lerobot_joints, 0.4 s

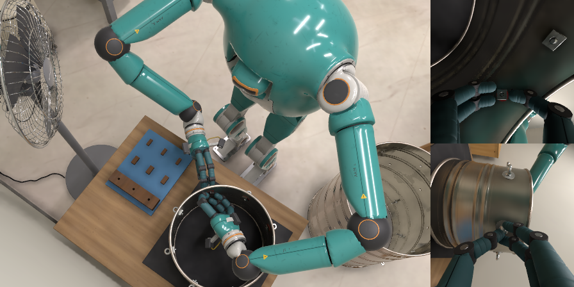R joints 101 33 -118 116 127 65 -58, 422 136 135, 49 87 1, -16 8 98, 0, tips 0 -4 142, 12 8 147, -12 -1 143. L joints 76 75 -74 91 -19 67 -71, 437 161 131, -28 -88 -37, 46 -46 75, 19, tips 0 18 130, 12 -17 131, -12 -18 130. Torso joints 421. Base. Camera 644 344 1253, -27 -24 -93, -74 68 4
{"right_j1.pos": 101.2, "right_j2.pos": 33.3, "right_j3.pos": -117.9, "right_j4.pos": 116.2, "right_j5.pos": 126.9, "right_j6.pos": 64.5, "right_j7.pos": -58.0, "right_grip.pos": 0, "right_thumb_x.pos": 0.0, "right_thumb_y.pos": -4.4, "right_thumb_z.pos": 142.4, "right_index_x.pos": 11.5, "right_index_y.pos": 7.8, "right_index_z.pos": 147.0, "right_middle_x.pos": -11.5, "right_middle_y.pos": -1.1, "right_middle_z.pos": 143.4, "left_j1.pos": 76.2, "left_j2.pos": 75.3, "left_j3.pos": -74.2, "left_j4.pos": 90.7, "left_j5.pos": -19.5, "left_j6.pos": 67.2, "left_j7.pos": -71.0, "left_grip.pos": 15, "left_thumb_x.pos": 0.0, "left_thumb_y.pos": 18.2, "left_thumb_z.pos": 129.6, "left_index_x.pos": 11.5, "left_index_y.pos": -17.2, "left_index_z.pos": 130.6, "left_middle_x.pos": -11.5, "left_middle_y.pos": -17.8, "left_middle_z.pos": 130.4, "t1.pos": 421.5, "forward.pos": 0.0, "left.pos": 0.0, "turn_left.pos": 0.0}

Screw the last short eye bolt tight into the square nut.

{"right_j1.pos": 101.1, "right_j2.pos": 33.6, "right_j3.pos": -118.1, "right_j4.pos": 115.8, "right_j5.pos": 126.8, "right_j6.pos": 64.2, "right_j7.pos": -57.5, "right_grip.pos": 0, "right_thumb_x.pos": 0.0, "right_thumb_y.pos": 14.3, "right_thumb_z.pos": 130.8, "right_index_x.pos": 11.5, "right_index_y.pos": -15.2, "right_index_z.pos": 134.7, "right_middle_x.pos": -11.5, "right_middle_y.pos": -13.1, "right_middle_z.pos": 136.1, "left_j1.pos": 76.4, "left_j2.pos": 75.2, "left_j3.pos": -74.3, "left_j4.pos": 91.0, "left_j5.pos": -19.7, "left_j6.pos": 67.0, "left_j7.pos": -70.9, "left_grip.pos": 16, "left_thumb_x.pos": 0.0, "left_thumb_y.pos": 19.3, "left_thumb_z.pos": 129.6, "left_index_x.pos": 11.5, "left_index_y.pos": -17.1, "left_index_z.pos": 130.5, "left_middle_x.pos": -11.5, "left_middle_y.pos": -18.1, "left_middle_z.pos": 130.5, "t1.pos": 421.3, "forward.pos": -0.1, "left.pos": 0.0, "turn_left.pos": 0.0}
